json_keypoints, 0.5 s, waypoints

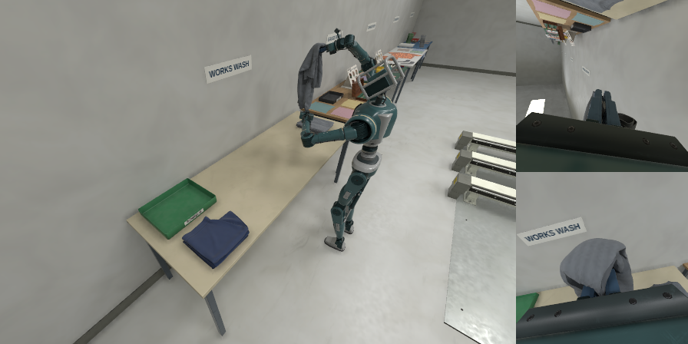R 519 -99 821, 94 -2 -35, -2 -100 0, 10. L 563 -117 355, 44 -90 -1, 89 44 10, 4. Base. Camera -185 1534 1110, 48 -61 -62, -80 -61 -2
{"right": {"points": [406.6, -96.1, 862.9, 519.3, -83.5, 821.1, 518.7, -113.6, 821.1]}, "left": {"points": [509.7, -9.2, 356.5, 573.7, -111.4, 356.1, 552.5, -121.9, 353.6]}, "base": [0.0, 0.0, 0.000]}

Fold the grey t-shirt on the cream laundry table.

{"right": {"points": [407.8, -101.0, 857.9, 519.7, -90.7, 814.0, 519.2, -116.3, 814.1]}, "left": {"points": [510.9, 60.5, 386.0, 579.7, -38.6, 387.7, 559.6, -49.5, 376.2]}, "base": [0.0, 0.1, 0.000]}
